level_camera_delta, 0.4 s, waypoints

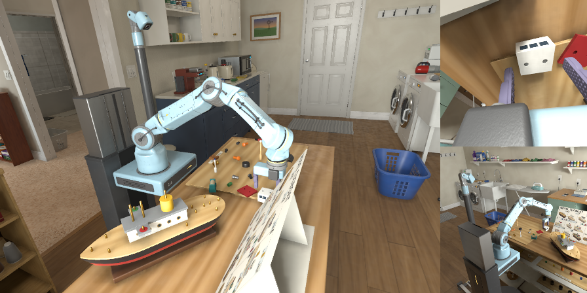R 168 485 742, 1 100 0, -87 0 49, 69. Base. Camera 1390, -2 39 92, 100 6 0

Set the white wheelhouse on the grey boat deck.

R492530502501500499500 B500500500
